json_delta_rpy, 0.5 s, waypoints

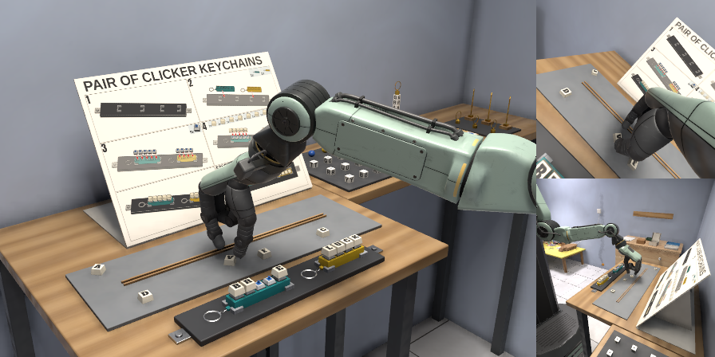R 589 280 43, -1 0 -100, 95 30 -1, 11, tips 20 35 149, 20 78 151, 8 52 89, -13 49 80. Base. Camera -148 647 486, 80 -47 -38, -51 -86 0

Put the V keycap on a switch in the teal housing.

{"arm": {"position": {"x": -0.8, "y": -0.1, "z": 2.2}, "rotation": {"roll": -0.2, "pitch": -0.4, "yaw": -34.4}, "grip": 0.09, "thumb": {"thumb_x": 0.3, "thumb_y": -0.7, "thumb_z": 0.2}, "index": {"index_x": -0.1, "index_y": -1.0, "index_z": -0.8}, "middle": {"middle_x": -0.2, "middle_y": 0.2, "middle_z": 0.1}, "ring": {"ring_x": 0.0, "ring_y": 0.0, "ring_z": 0.1}}, "base": {"forward": 0.1, "left": 0.0, "turn_left": 0.0}}
